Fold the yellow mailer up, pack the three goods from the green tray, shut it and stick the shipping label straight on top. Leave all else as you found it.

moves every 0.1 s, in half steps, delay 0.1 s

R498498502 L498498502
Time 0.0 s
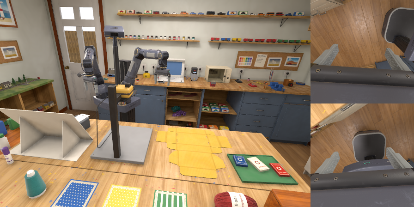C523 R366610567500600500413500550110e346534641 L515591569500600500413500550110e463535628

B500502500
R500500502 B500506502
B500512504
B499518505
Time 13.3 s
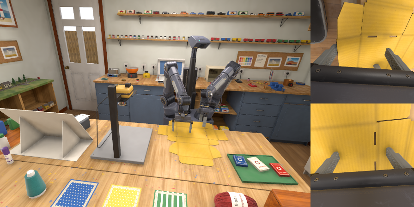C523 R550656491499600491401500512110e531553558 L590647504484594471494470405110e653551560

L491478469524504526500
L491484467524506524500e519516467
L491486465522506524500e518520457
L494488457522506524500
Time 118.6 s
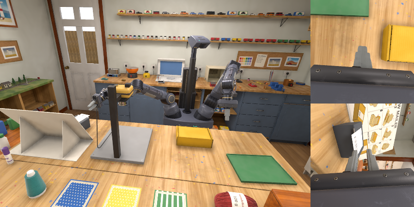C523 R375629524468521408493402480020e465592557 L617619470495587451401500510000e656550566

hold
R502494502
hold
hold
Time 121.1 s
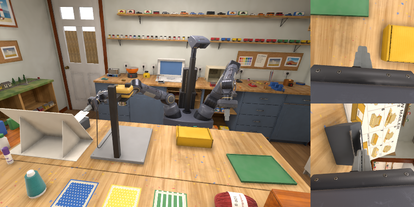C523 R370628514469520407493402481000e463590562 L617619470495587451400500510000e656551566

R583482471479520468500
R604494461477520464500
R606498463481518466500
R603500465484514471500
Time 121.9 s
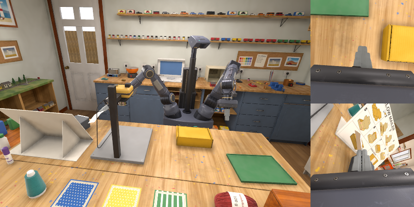C523 R410625500457515411452413508000e491560568 L617619470495587451401500510000e656551566

R605498469496500480500
R607498471496498482500
R607500473498496482500
R609500473499496484500
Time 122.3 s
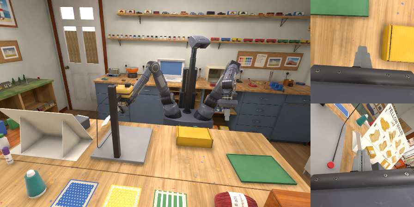C523 R432625493459519411440421512000e498554577 L617619470495587451401500510000e656551566

R608498475501494486500
R608498477503492488500
R606498479505492492500
R610498479506490497500
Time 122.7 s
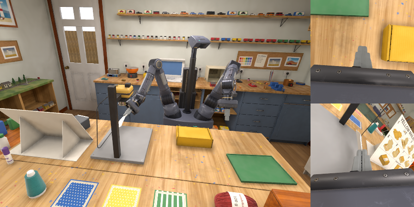C523 R456625488465524409432427508000e502551586 L617619470495587451401500510000e656551566

R606498481508488503500
R608498481509488507500
R606498483511488513500
R612498483513488517500
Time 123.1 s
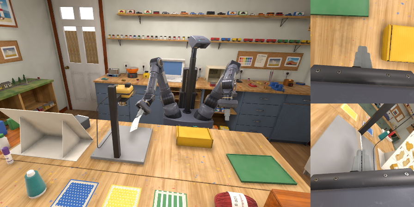C523 R479625483471529409433425498000e503551590 L617619470495587451401500510000e656551566

R610498485512488521500
R607500487512486525500
R607500487510486527500
R611498487508484527500
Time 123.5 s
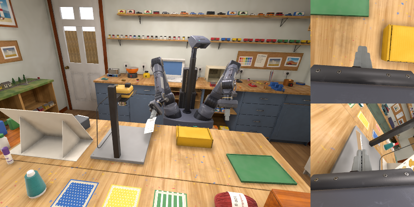C523 R502625480475532409448416485000e506550586 L617619470495587451401500510000e656551566

R607498489506484527500
R611498489502484526500e548494456
R607498489500486526500
R609498491500484526500
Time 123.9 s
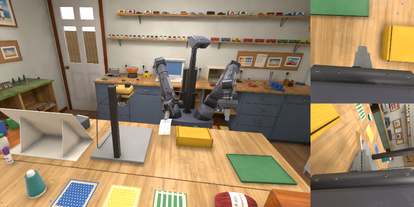C523 R526625477479531407467408477000e515549577 L617619470495587451401500510000e656551566

R607498491498484524500
R609498491496484522500
R611500493494484520500
R609500493493486517500
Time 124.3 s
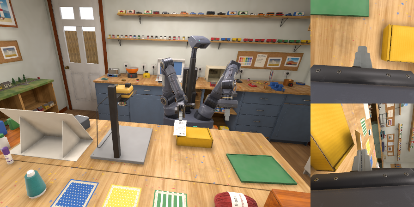C523 R549625475485526405487404476000e529549568 L617619470495587451401500510000e656551566

R601502494493486515500
R562502497495492510500
R522500502498496504500
hold
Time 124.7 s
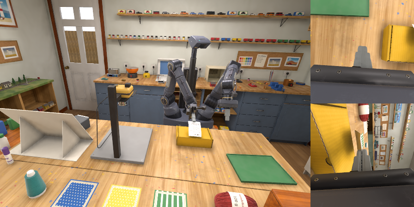C523 R567626473490521403498402479000e539551564 L617619470495587451401500510000e656551566

R496498502
hold
hold
R498498502
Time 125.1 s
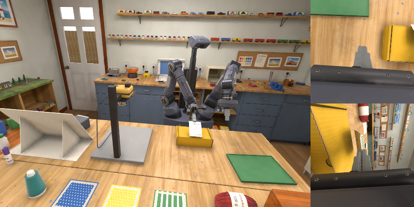C523 R566626473490521403498402479000e539551564 L617619470495587451401500510000e656551566

R496500502
hold
hold
hold
R500498502 L457508490506500499500
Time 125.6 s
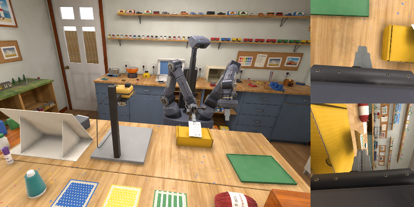C523 R566626473490521403498402479000e539551564 L617619470495587451401500510000e656551566

R500500502 L416518477512500499500
R498508506 L396522469512500497500
R499516512 L398522471512500497500
R501520516 L400520475512502499500
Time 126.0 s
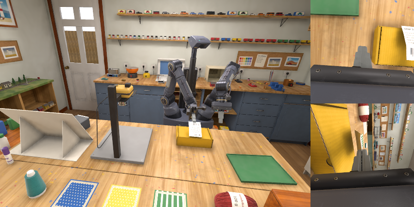C523 R566627474490521403498402479000e540551563 L600623465496591458401501510000e644553550

R501522514500502500500 L398522473514502499500
R501522512 L400526475514500499500
R501522510 L403532480512500499500
R501522512 L403540486512500499500
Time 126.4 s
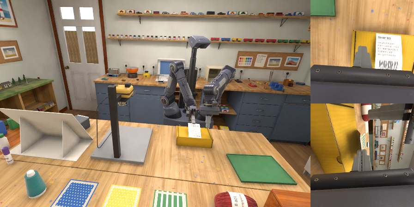C523 R566632476489521403498402479000e544553561 L579628459497595468401500510000e628560535

R501522510 L414544491510500499500
R501514506 L446538495506500501500
L482526500
L500520502
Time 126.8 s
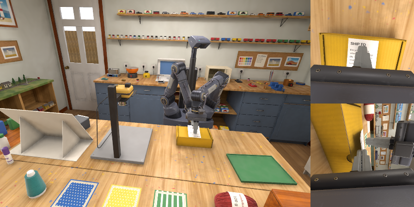C523 R566636478489521403498402479000e546554559 L564637457498597474401500510000e618566528

R500498502500500500513 L502518502500502500500
R500498502 L500512500
hold
hold
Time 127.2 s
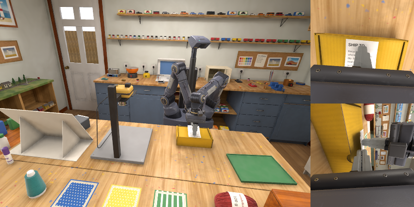C523 R566636478489521403498402479013e546554559 L564639457497597474401500511000e618566528

R500498504
R501496514
R502494524
R504492528
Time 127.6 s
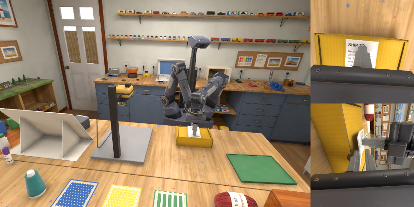C523 R567635480490521403498402479013e546553560 L564639457497597475401500511000e618566528

R496490528 L502508504
R468476523 L503498514
R434466519500500500540 L504488528
R413464509500500500540 L505486541
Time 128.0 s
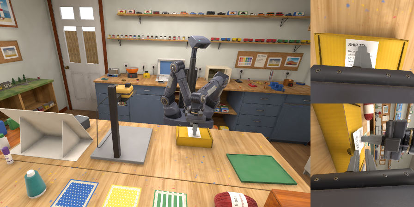C523 R562632484489521403498402479013e537550567 L564639459497597475401500511000e619565529

R410468500500500500540 L504492545
R410470494500500500540 L503504530
R410472492500500500540 L503510514
R408472492500500500527 L501516506
